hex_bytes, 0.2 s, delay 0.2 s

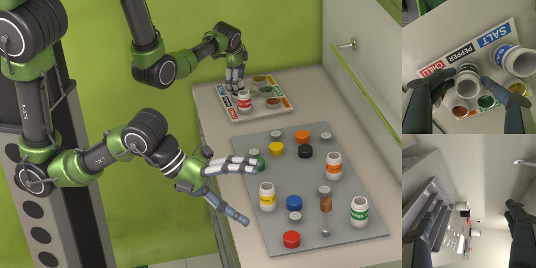R 4 841 1000, 91 20 -36, 19 -98 -8, 126, tips 0 -75 146, 12 74 147, -12 74 147. L 6 1178 1983, -1 100 -2, 35 2 94, 45, tips 0 30 144, 12 -31 146, -12 -32 146. Base. Camera 1246, -6 57 82, 99 10 0

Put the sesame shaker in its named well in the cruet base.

8008008008008008000008008008008008008008008008007B37C466A7F88187E4914800800800800800800800800800800800800
